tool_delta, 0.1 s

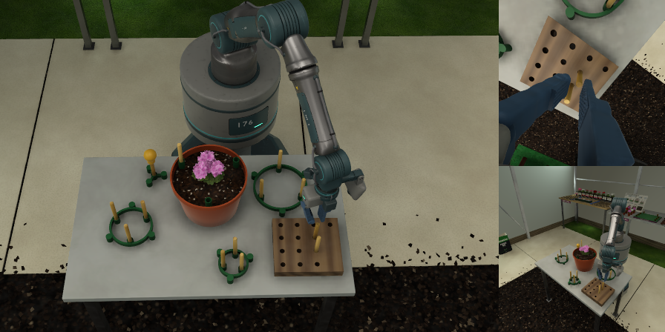R 227 1511 901, -1 100 1, 95 1 31, 19. Base. Camera 1657, 1 82 58, 100 -2 0

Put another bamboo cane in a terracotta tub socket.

R494506511500499501500 B500500500
